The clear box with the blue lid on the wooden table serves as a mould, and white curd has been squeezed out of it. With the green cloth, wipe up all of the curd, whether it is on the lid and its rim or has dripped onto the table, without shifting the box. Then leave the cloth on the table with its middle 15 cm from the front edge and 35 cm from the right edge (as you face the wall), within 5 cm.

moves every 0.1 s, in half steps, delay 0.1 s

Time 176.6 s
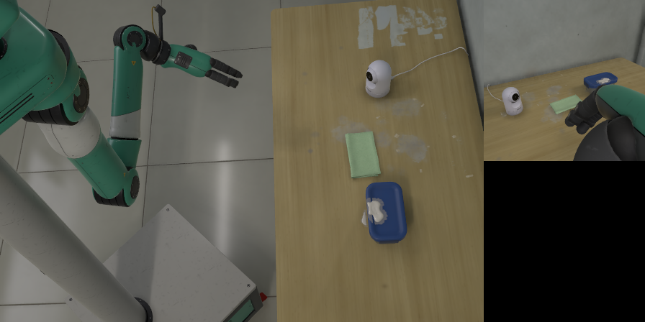C560 R438851523534584543579500439119t521486652i530630654m506630655

hold
Ri499500500m500498500
Ri497500500m500476498
Ri494500500m501446482
Ri493500499m502434454
Rm502452449
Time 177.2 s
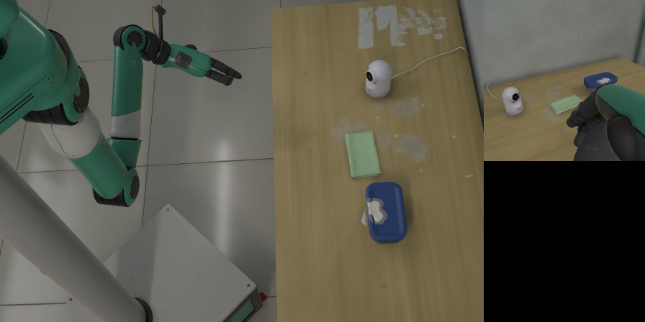C560 R438851523534584543579500439089t521486652i523627654m507565622

Rm502480464
hold
Rm500498492
Ri499499500m500499494
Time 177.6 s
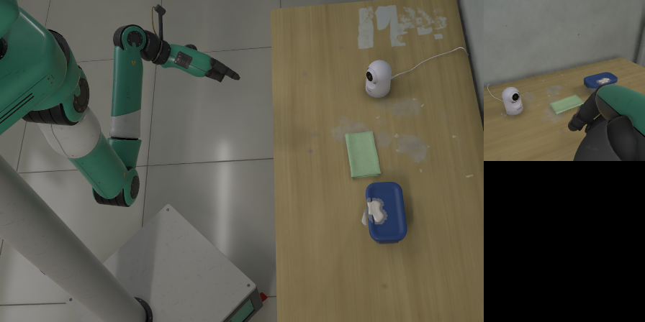C560 R438851523534584543579500439083t521486652i522625654m508555597

R512506492501504498500t500506501i499494500
R530516482503508495500t500511501i500489500
R555526469504514493500t500513501i500492499
R576538456507522489500t500513500
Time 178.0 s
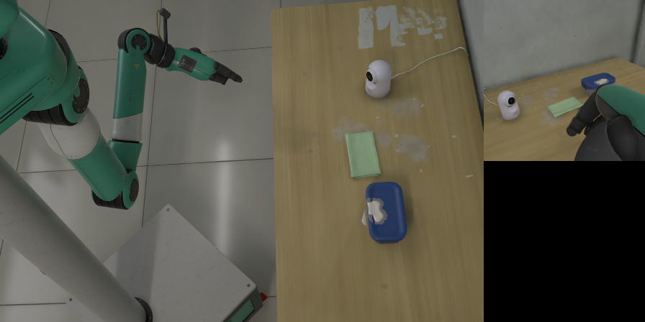C560 R445855519539582542575499434066t522497653i522613656m508554593

R589544448509526489500t500512500i500494499
R594546446509526487500t500512500i500489500
R594546446508528485500t500512500i500488500
R593546447508528485500t500508500i500493500m500500498
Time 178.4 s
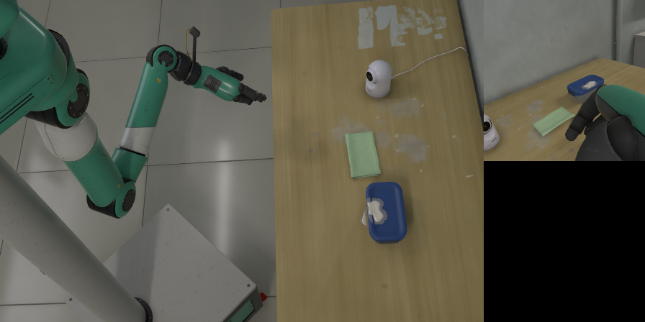C560 R466864508554575539561498421046t522512653i521602655m508554593

R594546446508528485500t499500500i500499500m500501500
R594546446508528485500t500502500i500499500
R594546446508528485500t500508500i501490500m500500499
R594546446506528486500t500502500i500499500m500499500
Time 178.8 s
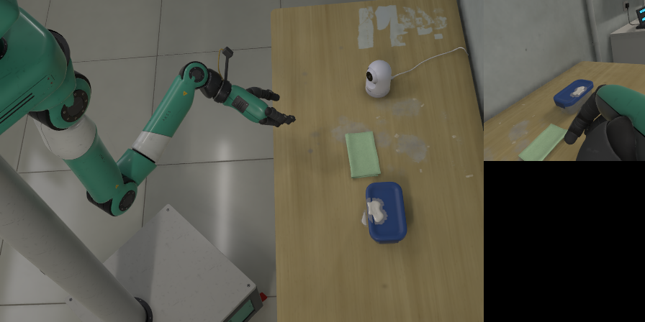C560 R490876494569566529541498409036t521519653i522595655m508554592

R593546449507526488500t500505500i500496500
R594548451507526488500t500497500i499505500m500500501
R590548458507522488500t500498500
R586548466504514493500
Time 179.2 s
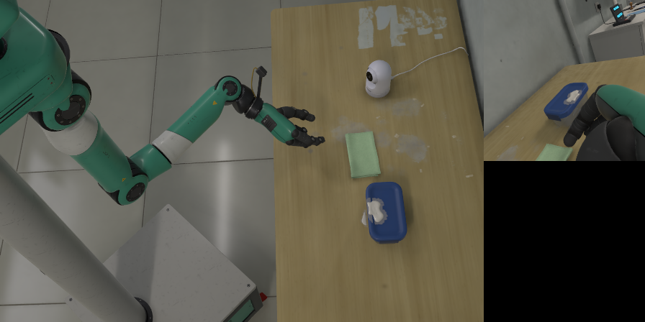C560 R508885484578559521526500404038t521518653i521598655m508554593

R580550474501508496500i500501500
R574552482501506498500
R563546487
R551536489
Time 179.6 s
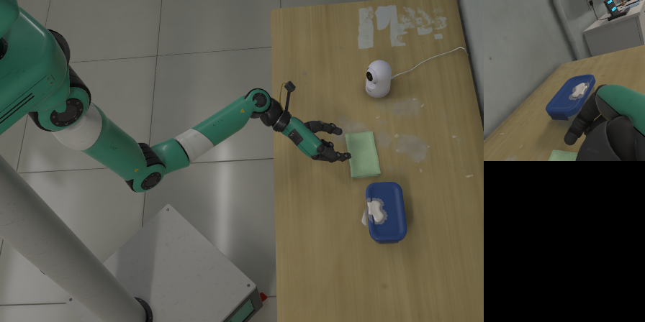C560 R524896479580557518522500402039t521517653i521599655m508554593

R531522493
R514508498
hold
hold
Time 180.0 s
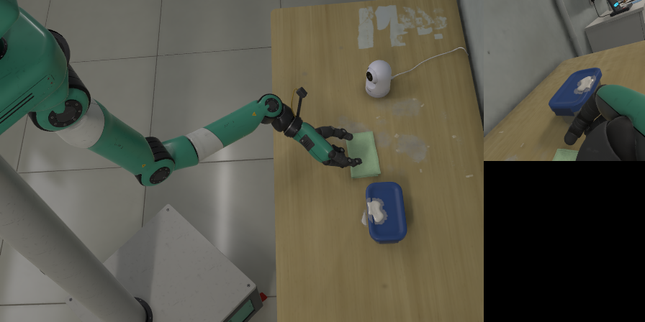C560 R528899478580557518522500402039t521517653i521599655m508554593

R501500502
R511514507498500501500
R523528514
R528536517498500499500
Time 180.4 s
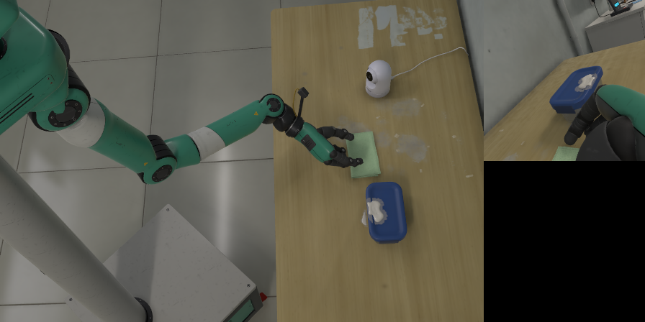C560 R531902479580558518522499402039t521517653i521599655m508554593

R523538514
R513534509
R505526503
R502522499
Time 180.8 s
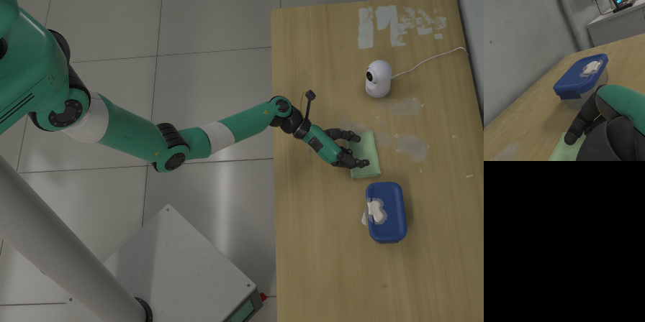C560 R534910481580557517522498402039t521517653i521599655m508554593

R500518500
R500510500
hold
hold
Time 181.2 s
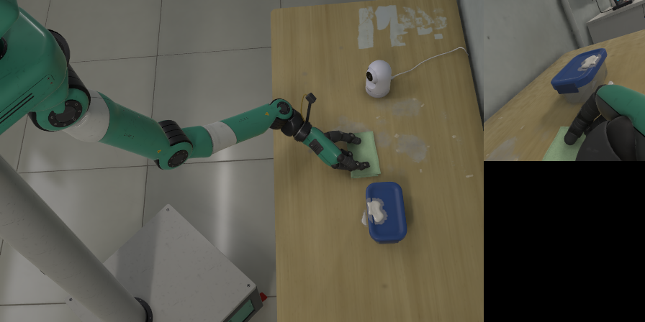C560 R535912481580557517522499402039t523517653i521599655m508554593

hold
R500504500t499503500i500497500
R500506500t499511499i501489499m500500497
Rt500521497i503480497m500499496
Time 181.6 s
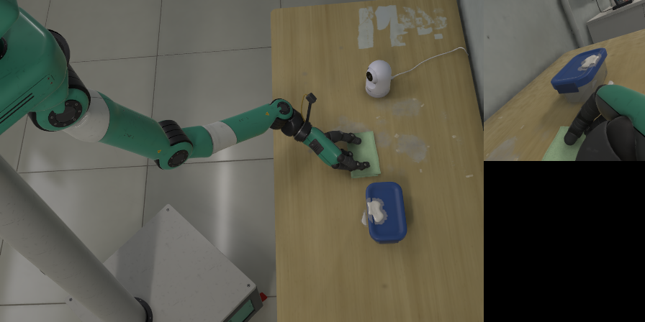C560 R535912481580557517522499402035t523520653i522596655m508554592

Rt500529494i503472494m500500496
Rt499521496i502481496m500500496
Rt498508499i500494500m500500496
Rt498497502i499503502m500500496
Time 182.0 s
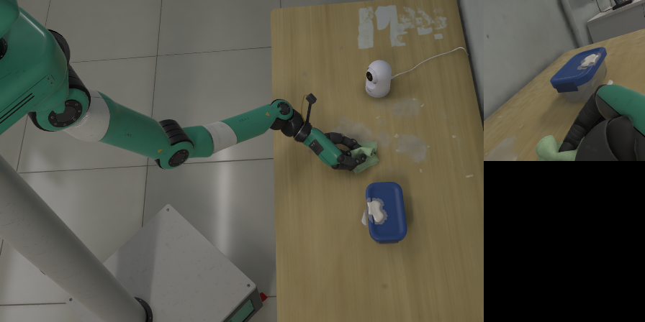C560 R535913481580557517522499402000t524545649i525571650m508554587

Rt498495502i499505502m500500498
Rt498490502i498509502m500500503
Rt498484503i498514503m500501505
Rt498484502i498514502m500501505
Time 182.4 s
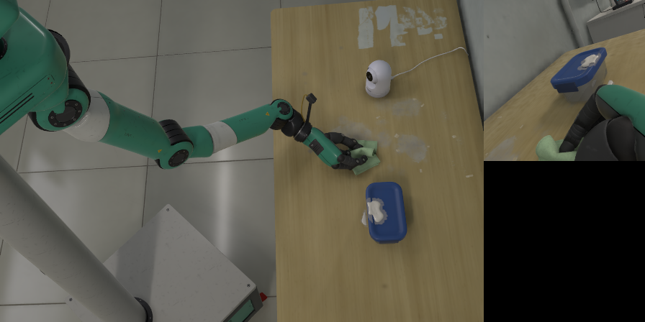C560 R535912481580557517522499402010t524537652i523581654m509554588

Rt497486502i498511501m500500503
Rt497490501i499508500m500500503
Rt497492500
Rt496494500i499504500m500500502
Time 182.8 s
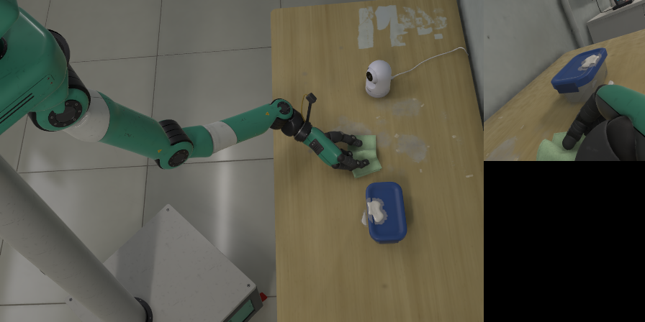C560 R535912481580557517522499402030t523524653i522593654m509554592

Rt497501500i499501500
Rt499512499i501492499m500500499
Rt500522496i502482497m500500496
Rt501529493i504474494
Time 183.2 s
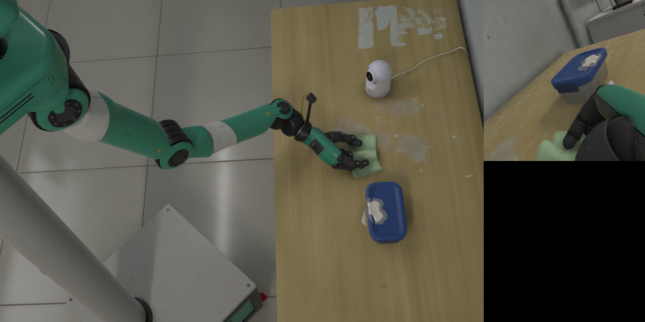C560 R535912481580557517522499402009t524538651i523581653m509554590

Rt500524493i503478494m500500496
Rt500513497i502488497m500500496
R500500500t499504500i500497500m500500496
Rt498503500i500497500m500500496
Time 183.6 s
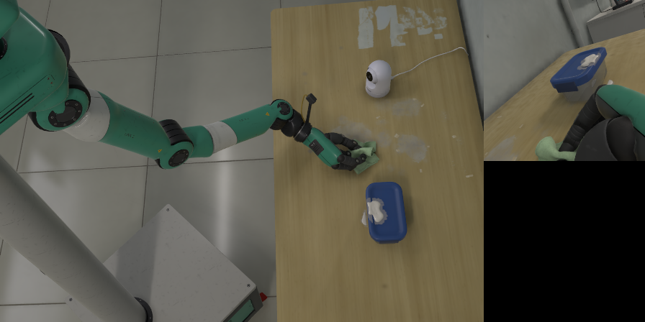C560 R534913481580557517522499402000t524549649i525572651m509554586

Rt498500501i500499501m500500496
Ri500498500m500500496
Ri500499500m500500496
Rt499505499i501494499m500501497
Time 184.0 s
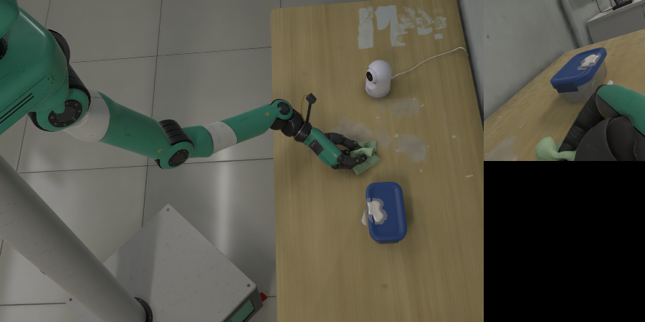C560 R534913481580557517522499402000t524548650i524573652m509555580

hold
Rt500512496i502487496m500501500
Rt500517494i503482493
Rt500519493i503480492
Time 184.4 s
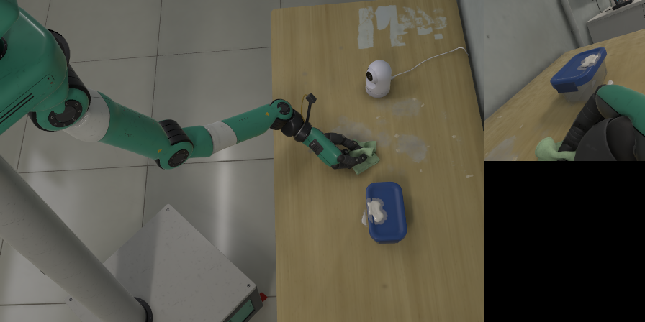C560 R534913481580557517522499402000t524550651i524572653m509556579

R500504500m500500499
Rt501519492
Ri504479492
hold
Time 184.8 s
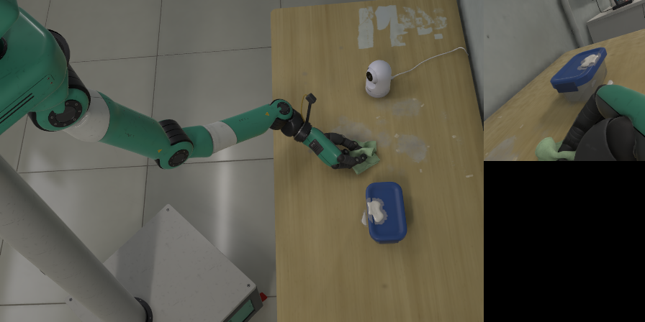C560 R534913481580557517522499402000t524550651i524572653m509556578

hold
R500490500t500520492
R500468500
R502446499i503478491
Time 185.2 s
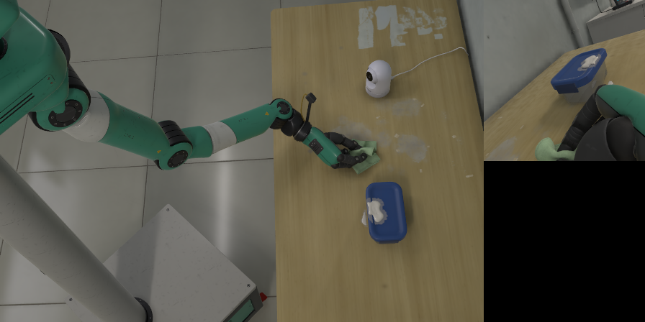C560 R534910481580557517522499402000t524550651i526572653m509556578

R502432499
R498426492500498500500
R493426477500496500500
R488436453499494498500t500521492
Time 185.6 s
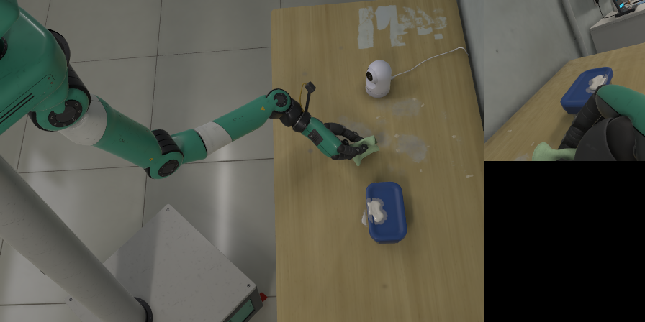C560 R534894479579558518523499403000t524550651i526572653m509556578

R483452430499490498500
R479466410500488500500
R476476399501486498500i503477491
R475482397501486498500
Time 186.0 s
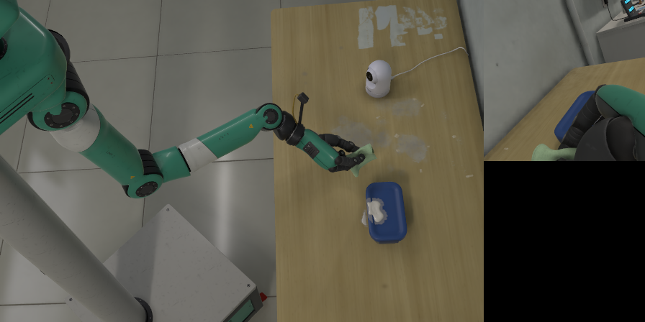C560 R528885458577558527534500406000t524550651i526572654m509556578

R473486397501486498500t500521491
R477488411499488498500t501522491i502477490
R483490430500492500500
R489492457500496500500
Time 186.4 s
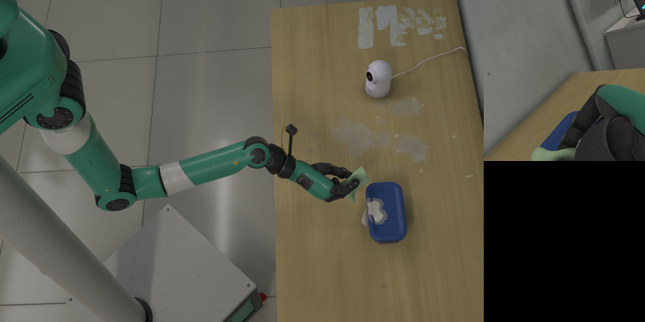C560 R523883441574558534542501409000t524550652i526571654m509556578

R495496483499498498500
R499500496
hold
hold
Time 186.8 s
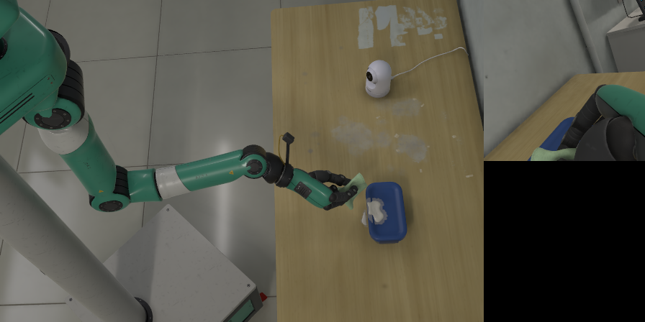C560 R523882440574557535542500409000t524550652i526571654m509556578

hold
hold
hold
hold
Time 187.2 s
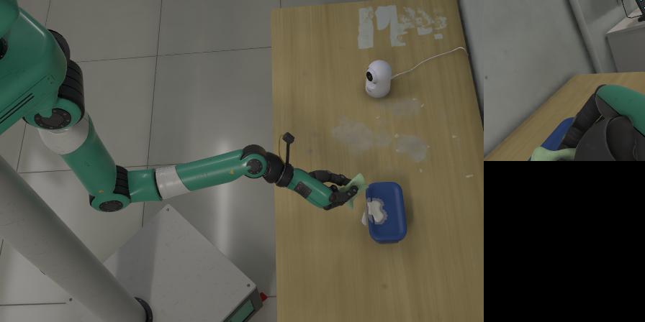C560 R523882440574557534542500409000t524550652i526571654m509556578

hold
hold
hold
hold
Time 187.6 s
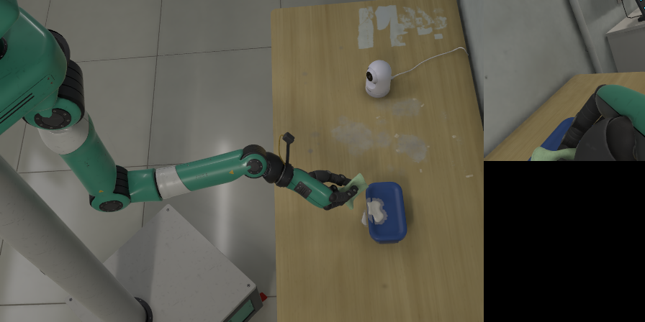C560 R523882440574557534542500409000t524550652i526571654m509556578

R519498486
R541498469
R557500453
R562504450
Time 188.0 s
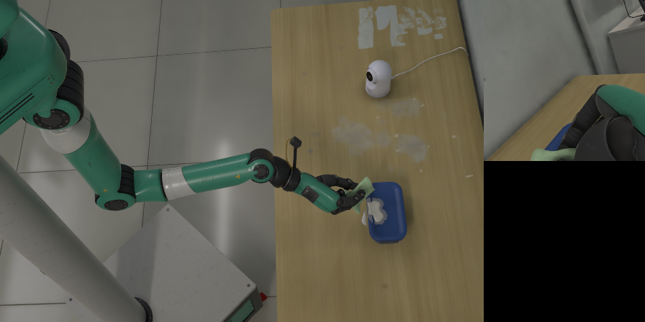C560 R531882434574557535542500409000t524550652i526571654m509556578

R550522466
R531540484
R517542495
R512536498
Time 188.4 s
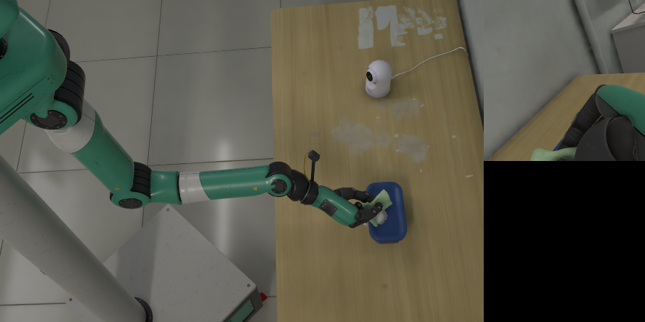C560 R539890429574557535542500409000t524550652i526571654m509556578

R510522497
R506512494
R507506496
R511502501
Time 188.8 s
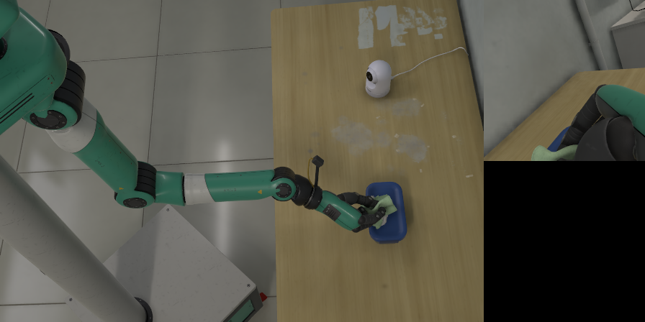C560 R541893428574557535542500409000t524550652i526571654m509556578

R508498506
R505498509
R499500511
R492500509
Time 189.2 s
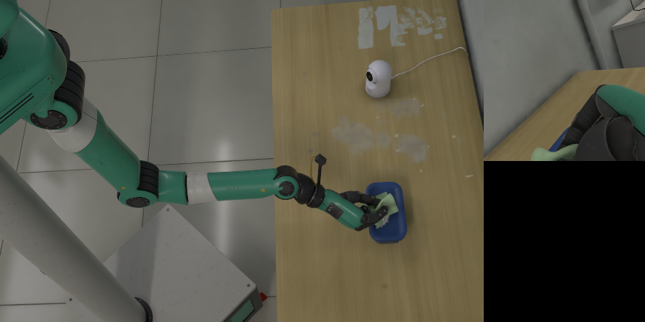C560 R542893430574557534542500409000t524550652i526571654m509556578

R488500502
R491498497
R493500492
R497500489
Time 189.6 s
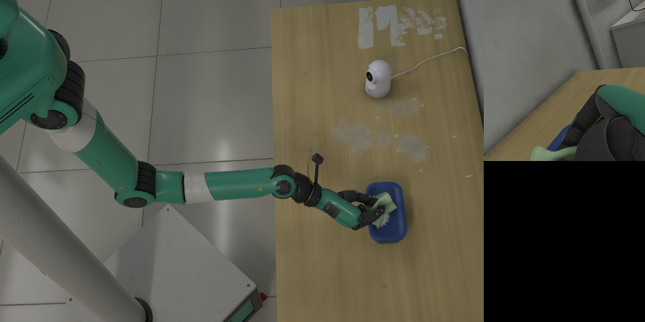C560 R540893429574557534542500409000t524550652i526571654m509556578

R503500489
R507500489
R510500493
R512500498
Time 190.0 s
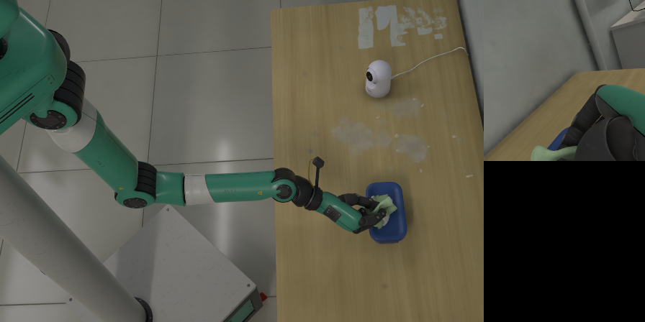C560 R541893427574557534542500409000t524550652i526571654m509556578

R514500504
R512498507
R505498511
R500500513
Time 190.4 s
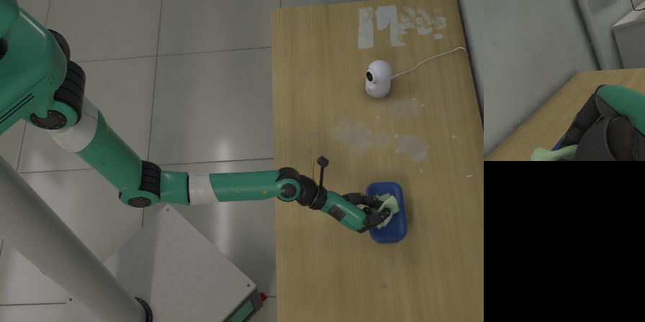C560 R543893429574557534542500409000t524550652i526571654m509556578

R495500510
R492500507
R490500501
R490500495
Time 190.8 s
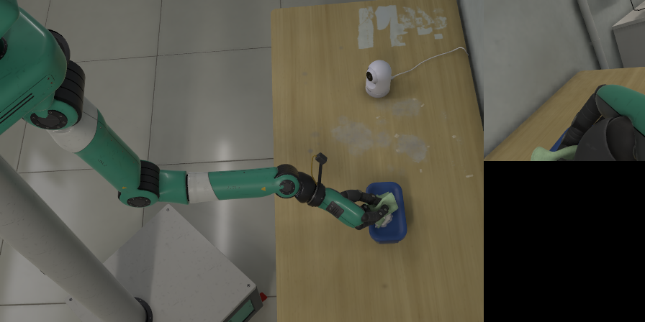C560 R542893430574557534542500409000t524550652i526571654m509556578

R493500490
R498500488
R505500488
R510500491
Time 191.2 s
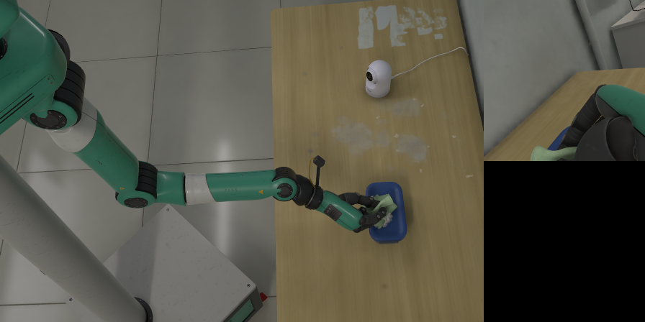C560 R541893428574557534542500409000t524550652i526571654m509556578

R511498495
R512498498
R512500505
R511500509
